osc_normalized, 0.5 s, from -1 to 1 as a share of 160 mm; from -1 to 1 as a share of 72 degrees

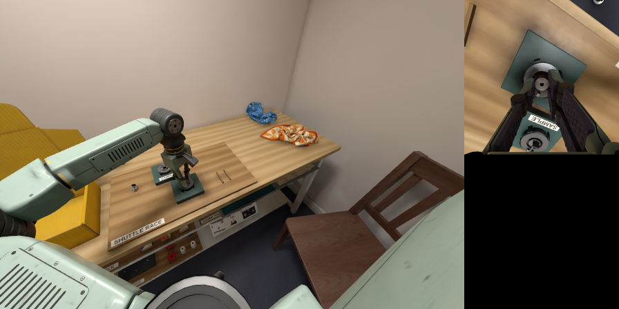R 661 -68 75, 0 0 -100, -49 87 0, 18. Base. Camera 230 -41 539, 66 -36 -65, -48 -88 0

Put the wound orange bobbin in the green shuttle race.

[0.000, 0.000, -0.038, 0.000, 0.000, 0.000, 0.85, 0.000, 0.000, 0.000]
